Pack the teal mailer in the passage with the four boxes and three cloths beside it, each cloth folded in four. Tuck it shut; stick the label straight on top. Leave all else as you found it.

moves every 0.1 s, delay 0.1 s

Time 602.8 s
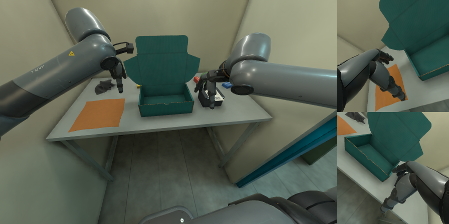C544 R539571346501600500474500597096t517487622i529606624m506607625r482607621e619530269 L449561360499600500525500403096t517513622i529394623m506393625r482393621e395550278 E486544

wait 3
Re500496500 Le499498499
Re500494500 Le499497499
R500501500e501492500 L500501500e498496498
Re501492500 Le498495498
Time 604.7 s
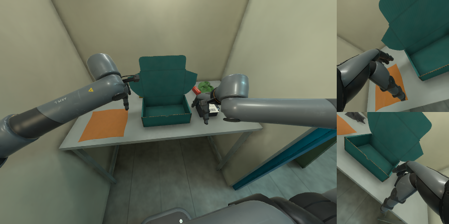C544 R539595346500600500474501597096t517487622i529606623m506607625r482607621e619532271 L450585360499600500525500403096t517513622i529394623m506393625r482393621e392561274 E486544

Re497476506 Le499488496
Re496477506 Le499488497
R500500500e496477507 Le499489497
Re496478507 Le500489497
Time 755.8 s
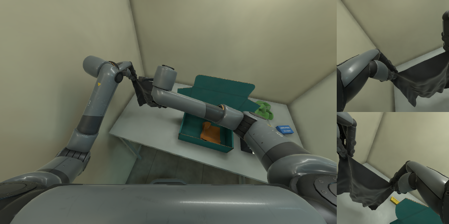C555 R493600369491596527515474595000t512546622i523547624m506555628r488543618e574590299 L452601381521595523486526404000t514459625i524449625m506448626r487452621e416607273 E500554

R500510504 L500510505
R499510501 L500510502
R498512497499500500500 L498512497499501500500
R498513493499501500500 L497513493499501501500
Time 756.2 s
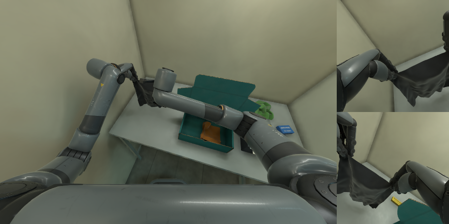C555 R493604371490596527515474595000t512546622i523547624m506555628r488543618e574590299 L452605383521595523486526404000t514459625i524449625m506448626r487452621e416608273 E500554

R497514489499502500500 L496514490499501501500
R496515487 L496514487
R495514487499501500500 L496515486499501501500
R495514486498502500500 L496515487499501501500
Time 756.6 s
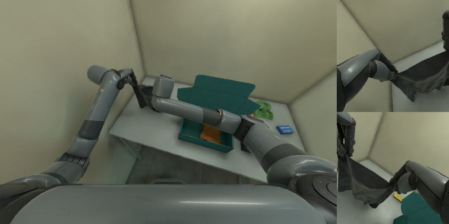C555 R492611367491596526516475596000t512546622i523547624m506555628r488543618e574593297 L451611379520596521485525404000t514459625i524449625m506448626r487452621e415610268 E500554

R496515486 L496515487499501500500
R496515487498501499500 L496514487499501500500
R496515487 L496515487498501501500
R496514486499502500500e498504496 L496515487
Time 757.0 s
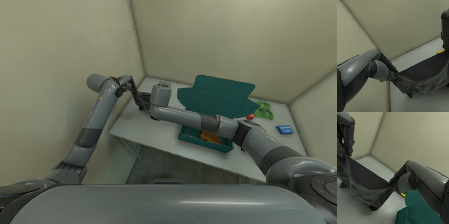C555 R490617361492597524518478596000t512546622i523547624m506555628r488543618e573596294 L449618373520596520483523404000t514459625i524449625m506448626r487452621e414612261 E500554

R496515486499502500500 L496515487499502501500
R495515486498501500500 L496515486
R496515487498501500500 L495515486499501501500
R496514487499502500500 L496514487498501500500
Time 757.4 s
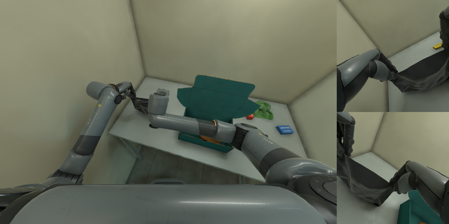C555 R488624355492597522519479596000t512546622i523547624m506555628r488543618e572599292 L447624367519597518481521404000t514459625i524449625m506448626r487452621e413613254 E500554

R496515486499502499500 L496514487498501500500
R496515487 L496515487499501501500
R496515487498501500500 L496515487499501501500
R496514487498502500500 L496514487499501501500
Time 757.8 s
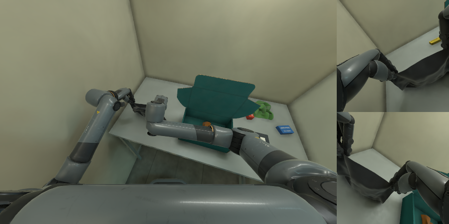C555 R486630350494598521521481596000t512547622i523547624m506555628r488543618e570602289 L445631361518597515479519404000t514459625i524449625m506448626r487452621e412614247 E500554

R496513488 L496513488499501501500
R497512489499501500500 L497512490
R498508492499501500500 L498508493499501500500
R499505496e499500501 L499505495
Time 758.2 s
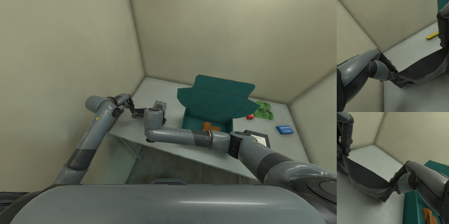C555 R485636345494598519523483596000t512547622i524547624m506555628r488543618e569605287 L444637356517597514478518404000t514459625i524449625m506447626r487452621e411614242 E500554

R499502499 L499502498
hold
hold
hold
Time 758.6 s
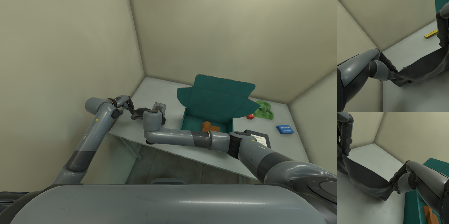C555 R484637343494598519523483596000t512547622i523547624m506555628r488543618e569605287 L443638355518598513477517404000t514459625i524449625m506447626r487452621e411614240 E500554

R499505493 L498505494
R497511487499500500500 L497511488499500501500
R495513485498500500500 L496513485
R495513485 L496513485499500500500
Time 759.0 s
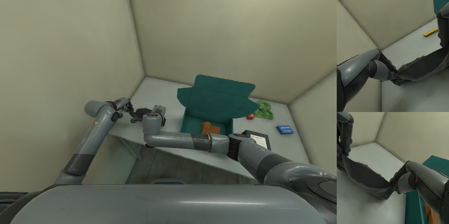C555 R483640340494598518523484596000t512547622i524547624m506555628r488543618e568606285 L442641352517598512477516404000t514459625i524449625m506447626r487452621e410614238 E500554

R496513485499500501500 L495514486498500500500
R496513486498500501500 L495514486
R496513486 L496513486499500500500
R496514486498500500500 L496513486499500500500
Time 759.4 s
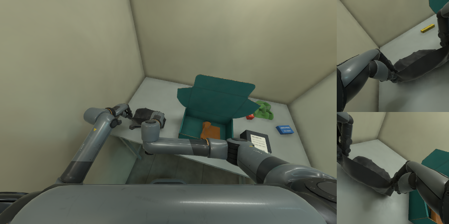C555 R481646334493599516523486596000t512547622i524547624m506555628r488543618e568608282 L440647345517598511477514404000t514459625i524449625m506447626r487452621e410614231 E500554

R495513485e497503496 L496513486498500501500
R495513485499501500500 L496513486498500501500
R496513486498501501500 L496513486
R496513486498500501500 L496513485498500500500
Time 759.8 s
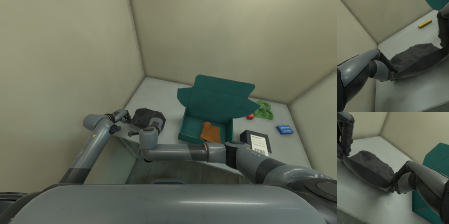C555 R480652327493599514524488596000t512547622i524547624m506555628r488543618e566610280 L439652339516598508477512403000t514459625i524449625m506447626r487452621e410613225 E500554

R496513485 L496513485
R495513485499500500500 L496513486499500500500
R495513486498500500500 L496513486498500501500
R496512487498500500500 L496512487
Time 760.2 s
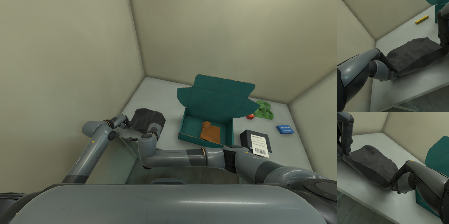C555 R478657321492599512524490597000t512547622i524547624m506555628r488543618e565613276 L437658333516598506477510403000t514459625i524449625m506447626r487452621e410612219 E500554

R498508492 L497508492
L499503497
R500500500
hold
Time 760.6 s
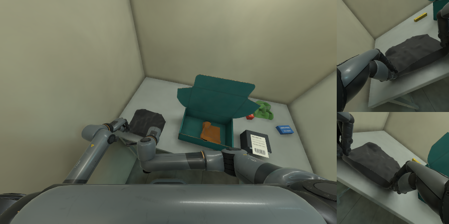C555 R477660318492599511524491597000t512547622i524547624m506555628r488543618e564614275 L436661330515599505477509403000t514459625i524449625m506447626r487452621e410611216 E500554

hold
hold
hold
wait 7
Le506503499
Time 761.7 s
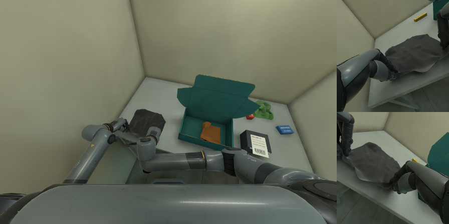C555 R477660318492599511524491597000t512547622i524547624m506555628r488543618e564614275 L436661330515599505477509403000t514459625i524449625m506447626r487452621e410611216 E500554

Le516509499
Le524512499
Le527512499
Le522509500
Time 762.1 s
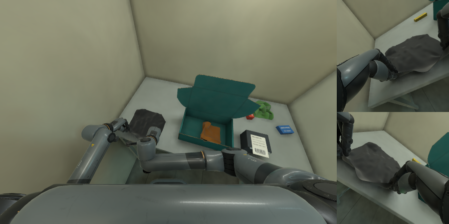C555 R477660318492599511524491597000t512547622i524547624m506555628r488543618e564614275 L436661330516599505477509403000t514459624i524449625m506447626r487452621e416614216 E500554

hold
hold
hold
hold
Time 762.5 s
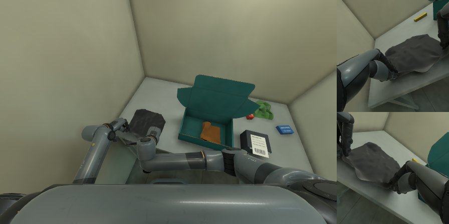C555 R477660318492599511524491597000t512547622i524547624m506555628r488543618e564614275 L436661330516599505477509403000t514459625i524449625m506447626r487452621e422616216 E500554

R503490503501499500500e504496505 L501490504
R505480507502498500500e507494509 L503480508500500501500
R506476509502498499500e507494509 L504475510
R506477509502498499500e505495508 L504476510500500501500
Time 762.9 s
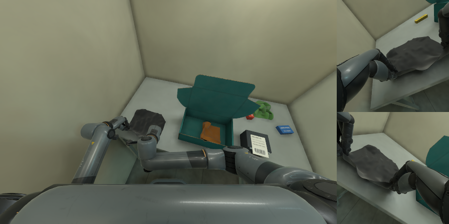C555 R478656320492599512522490597000t512547622i524547624m506555628r488543618e566612277 L436657332515599505477509403000t514459624i524449625m506447626r487452621e421617218 E500554

R505476509502498499500e505494508 L503476510
R505477508502498499500 L503476509501500501500
R506476508502498498500 L503476509501500502500
R505476508502498499500 L503476509
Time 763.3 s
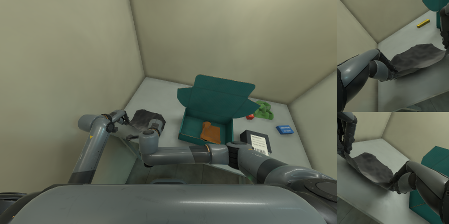C555 R480646323493599515519487597000t511547622i523547624m506555628r488543618e568610280 L438646336514599506477509403000t514459624i524449625m506447626r487452621e420617223 E500554

R504477508502498499500 L503477508
R504477507502498499500 L502477507
R503477506502498500500e503492509 L502476506501500500500
R502477506502498500500 L502477505
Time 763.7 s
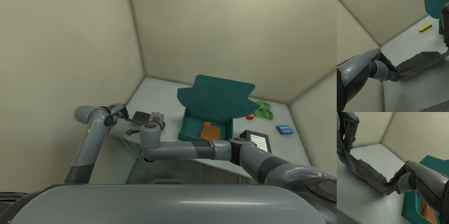C555 R482635327494598518515483597000t511547622i523547624m506555628r488543618e570608282 L439636339512599506477509403000t514459624i524449625m506447626r487452621e418618229 E500554

R502477506503498499500 L503477505501500500500
R503477505502498499500 L503477506
R503477506502498500500 L502476506501500500500
R502477506502498500500 L502476506
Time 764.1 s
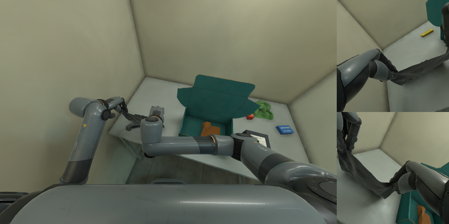C555 R483625330494598521512480597000t511547622i523547624m506555628r488543618e571605286 L440626342512599508477510403000t514459624i524449625m506447626r487452621e416617235 E500554

R502476506503498500500e502492509 L502477506501500500500e500500517
R502476505503497500500e503491510 L502477506
R503477506502497499500e502492508 L503476506501500501500
R503477506502498499500e501492507 L503476506
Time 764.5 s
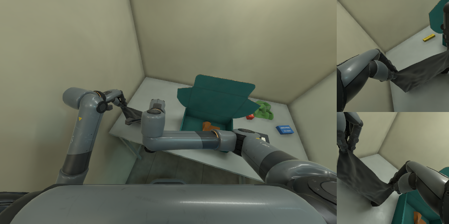C555 R484615332493597524509476597000t511547622i523547624m506555628r488543618e572602289 L441616345512599509477512403000t514459624i524449625m506447626r487452621e416617242 E500554

R502476506503498500500e501492507 L502476506501500500500
R502477505502498500500e501493507 L502478505
R503480505502498499500 L502479505501500500500
R502482504502498500500 L502482505
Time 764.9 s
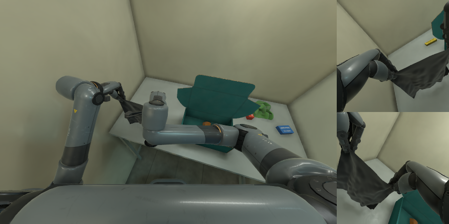C555 R485605335493596527505473596000t511547622i523547624m506555628r488543618e572599292 L442606347512599510477513403000t514459625i524449625m506447626r487452621e414615250 E500554

R501487503502498500500 L501487503
R501492502501499500500 L500492501
hold
R500499500
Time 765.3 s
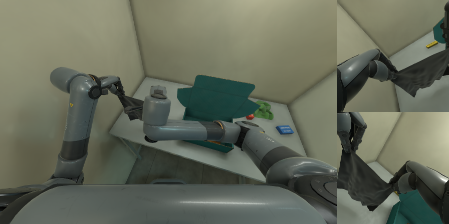C555 R486600336492595529503471596000t511547622i523547624m506555628r488543618e572597294 L442600349512599511477514404000t514459625i524449625m506447626r487452621e414614254 E500554

hold
L501500500
hold
hold
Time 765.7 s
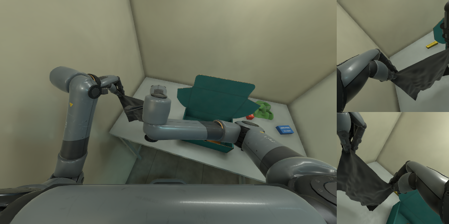C555 R486599336492595529503471596000t511547622i523547624m506555628r488543618e572597294 L442600349512599511477514404000t514459625i524449625m506447626r487452621e414614255 E500554

L500500500
hold
hold
hold
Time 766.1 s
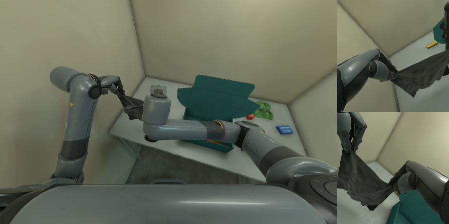C555 R486599336492595529503471596000t511547622i523547624m506555628r488543618e572597294 L442600349512599511477514404000t514459625i524449625m506447626r487452621e414614255 E500554

hold
hold
hold
hold
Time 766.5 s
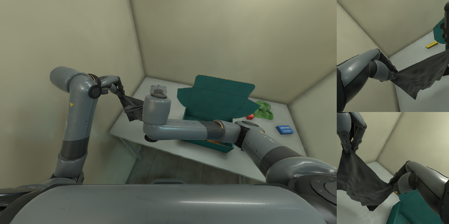C555 R486599336492595529503471596000t511547622i523547624m506555628r488543618e572597294 L442600349512599511477514404000t514459625i524449625m506447626r487452621e414614255 E500554

hold
hold
hold
hold
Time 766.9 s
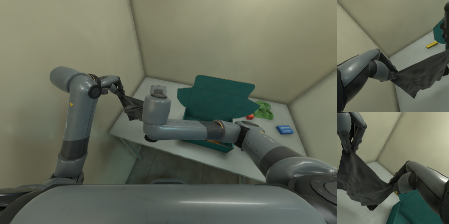C555 R486599336492595529503471596000t511547622i523547624m506555628r488543618e572597294 L442600349512599511477514404000t514459625i524449625m506447626r487452621e414614255 E500554

hold
hold
hold
hold
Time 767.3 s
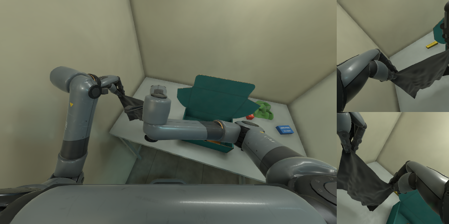C555 R486599336492595529503471596000t511547622i523547624m506555628r488543618e572597294 L442600349512599511477514404000t514459625i524449625m506447626r487452621e414614255 E500554

hold
hold
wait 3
R499502496499500500500 L499502496
R497504492498500500500 L498504493499500500500
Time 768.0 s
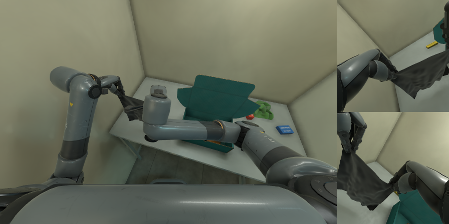C555 R486599336492595529503471596000t511547622i523547624m506555628r488543618e572597294 L442600349512599511477514404000t514459625i524449625m506447626r487452621e414614255 E500554

R497504490498500500500 L497505491498500500500
R497504490498500500500 L497504491498500501500
R497505491498500500500 L497504491498500501500
R497505492498500500500 L498505491498500501500
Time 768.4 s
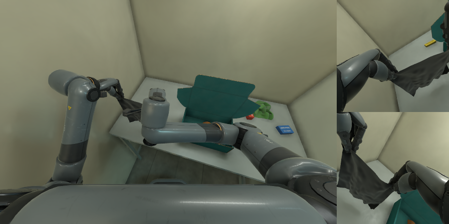C555 R485601333492596526503474596000t511547622i523547624m506555628r488543618e571598293 L441602345511599509477512403000t514459624i524449625m506447626r487452621e413614252 E500554

R498505491498500500500 L498505491498500501500
R497505490498500500500 L497505491498500500500
R497505491498500500500 L497504491498500500500
R497504492498500500500e498501500 L497504491498500501500
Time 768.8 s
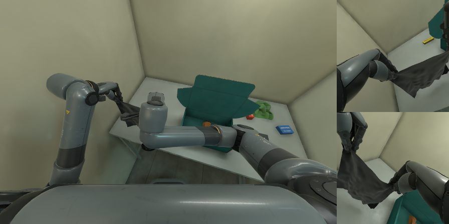C555 R484603328492597524503476597000t511547622i523547624m506555628r488543618e569600292 L440604341510599506477509403000t514459624i524449625m506447626r487452621e413615248 E500554

R498504493498500500500 L498505493498500501500
R499503494498500500500 L499504494498500500500
R499503495 L499503496
R499502497 L499502497
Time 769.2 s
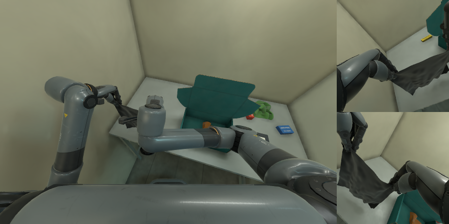C555 R483605325492597521503479598000t511547622i523547624m506555628r488543618e569601291 L439606338510599504477506403000t514459624i524449625m506447626r487452621e413615245 E500554

R500502500 L500502500
R501502503 L501502503
R502503506 L503503506
R503504509 L503504509
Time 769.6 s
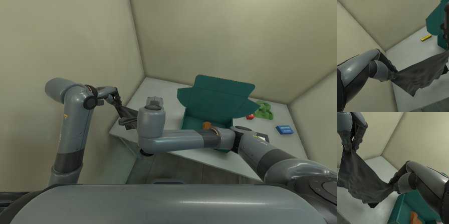C555 R483606325492597521503480598000t511547622i523547624m506555628r488543618e569601291 L439607338510599503477505403000t514459624i524449625m506447626r487452621e413615245 E500554

R504505511 L503505511
R504506512 L503505512
R504506513 L504505513
R504506513 L504506513
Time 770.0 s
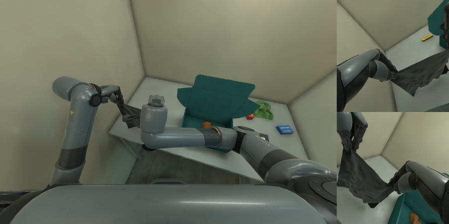C555 R484608330492598520503480598000t511547622i523547624m506555628r488543618e571601290 L440609342510599503477505403000t514459624i524449625m506447626r487452621e413615248 E500554

R505506513 L504506513
R505506513 L504506513
R504506513e507496502 L504506513
R504506513 L504506513
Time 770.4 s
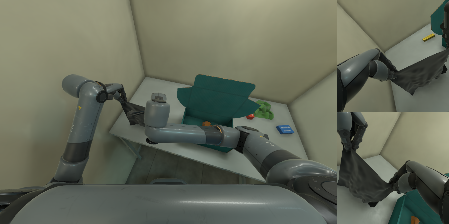C555 R486611335492598520503480598000t511547622i523547624m506555628r488543618e574600290 L442612348510599503477505403000t514459624i524449625m506447626r487452621e414615251 E500554

R505506513 L504506513
R505507513 L504506513
R504507513 L504507513
R504508513 L504508513
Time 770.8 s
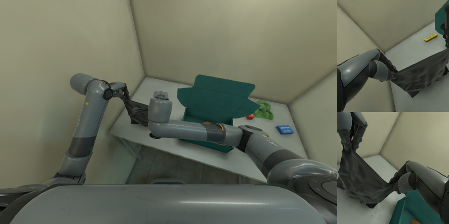C555 R487614341492598520503480598000t511547622i523547624m506555628r488543618e576599290 L444614354510599503477505403000t514459624i524449625m506447626r487452621e415614255 E500554

R504510512500501500500 L504510512501500500500
R504511512 L504511512502500500500
R504511511500502500500 L503511511502500500500
R504512511 L503512511502500499500
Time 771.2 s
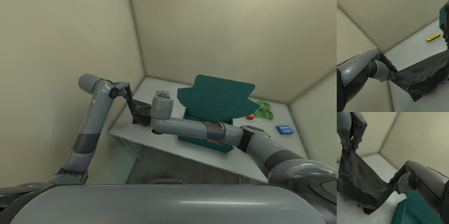C555 R489618347492598520504480598000t511547622i523547624m506555628r488543618e577599290 L445619359510599504477506403000t514459624i524449625m506447626r487452621e416614258 E500554

R503513511501502500500 L503513511503500499500
R504514511501502500500 L504513511
R504513510500502500500e501499501 L504513511502500500500
R504513511500502500500 L503513511502500500500
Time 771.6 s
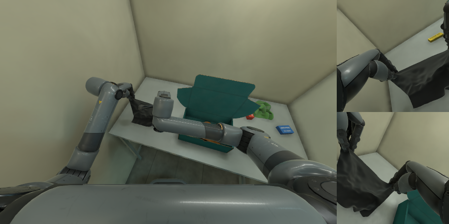C555 R490623352493597521507479598000t511547622i523547624m506555628r488543618e577600289 L447624364511599507477509403000t514459624i524449625m506447626r487452621e418615258 E500554

R504513511500502500500 L503514510502500499500
R503513510500502500500 L503513510503500499500
R503513510500502500500 L503513511
R504514511500502500500 L503513511502500500500
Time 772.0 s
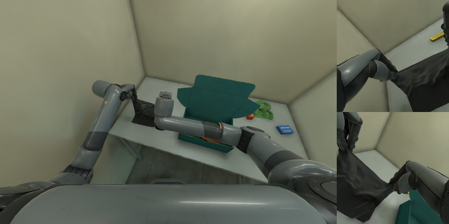C555 R492629356494598521510480597000t511547622i523547624m506555628r488543618e577600289 L448630369512599510477512404000t514459625i524449625m506447626r487452621e420615259 E500554

R504513511500502500500 L503513511502500499500
R504512510500502500500 L503512510503499499500
R503511509500502500500 L503510509
R502510508500502500500 L503509507502500500500
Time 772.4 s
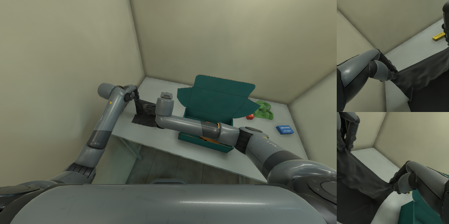C555 R493635361494598521513480597000t511547622i523547624m506555628r488543618e576600289 L449635374512598513477515404000t514459625i524449625m506447626r487452621e421616260 E500554

R502507506 L502507506
R502505504 L501506504
hold
hold
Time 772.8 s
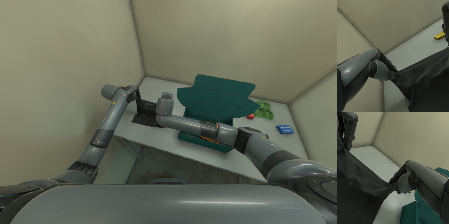C555 R494638364495598521514480597000t511547622i523547624m506555628r488543618e575601289 L450639377512598514477517404000t514459625i524449625m506447626r487452621e423616261 E500554

L500500500
hold
hold
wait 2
R498503495 L498503494
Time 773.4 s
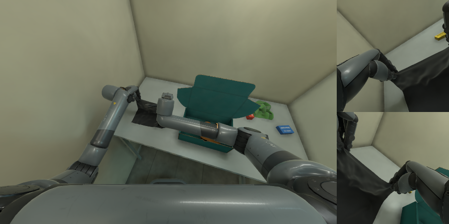C555 R494638364495598521514480597000t511547622i523547624m506555628r488543618e575601289 L450639377512598515477517404000t514459625i524449625m506447626r487452621e423616262 E500554

R496506490e500502498 L496506488
R495507488e500502497 L495507486
R496507488e500503496 L495507486
R496508488 L496507486
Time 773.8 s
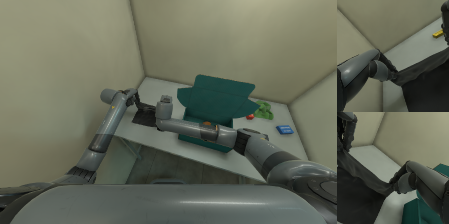C555 R493641360495598521514480597000t511547622i523547624m506555628r488543618e575602289 L449642373513598515477517404000t514459625i524449625m506447626r487452621e422617257 E500554

R497508488 L496508486
R496508488 L495507487
R496508488 L495508487
R496507489 L496508487
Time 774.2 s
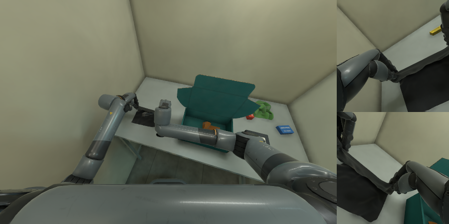C555 R491644355495598521514480597000t511547622i523547624m506555628r488543618e575604286 L447645366512598515477517404000t514459625i524449625m506447626r487452621e421618251 E500554

R496508489 L496509487
R496510490499501500500 L496510488
R497511491 L496511490
R497512492498502500500 L497511491499500501500
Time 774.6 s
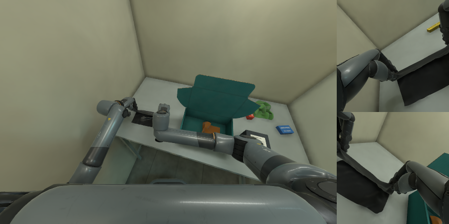C555 R490648351495598520515481597000t511547622i523547624m506555628r488543618e574606284 L445649361512598515477517404000t514459625i524449625m506447626r487452621e420619245 E500554

R497512493498502500500 L497512491
R497512493498502500500e496502499 L497513491499500501500
R497512493 L497513491
R497512493498501500500 L497512491499500501500
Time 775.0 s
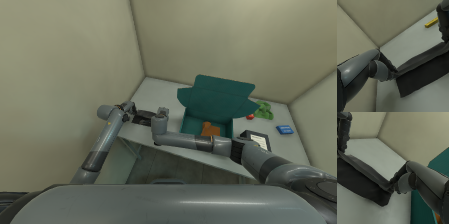C555 R488653347495598518518483597000t511547622i523547624m506555628r488543618e572607283 L444654357511598513477516404000t514459625i524449625m506447626r487452621e420619241 E500554

R497512493498502500500 L497512490
R497511493498502500500 L497511492
R498509494498501499500 L498510493499500500500
R499507496 L499507495
